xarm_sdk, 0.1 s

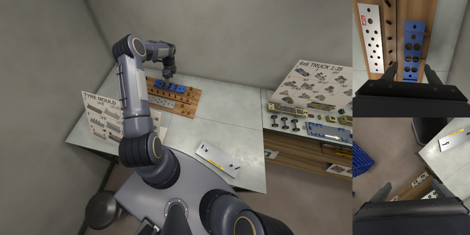R 332 -429 1158, 1 0 -100, 29 96 0, 110. L 552 455 874, -1 -1 -100, 96 27 -1, 72. Base. Head 35 61. Camera 27 38 1575, 39 27 -88, 57 -82 0
right.set_servo_cartesian([331.7, -429.2, 1157.9, 180.0, 0.3, 162.9])
right.set_gripper_position(850)
left.set_servo_cartesian([551.8, 455.4, 874.4, -179.3, 0.2, 105.9])
left.set_gripper_position(554)
base.move(0.0, 0.0, 0.0)
head.move(34.6, 61.5)

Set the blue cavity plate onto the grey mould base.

right.set_servo_cartesian([331.4, -429.6, 1157.8, 180.0, 0.3, 162.9])
left.set_servo_cartesian([552.9, 457.0, 868.5, -179.7, 0.0, 105.8])
base.move(0.0, -0.1, 0.0)
head.move(34.4, 61.4)
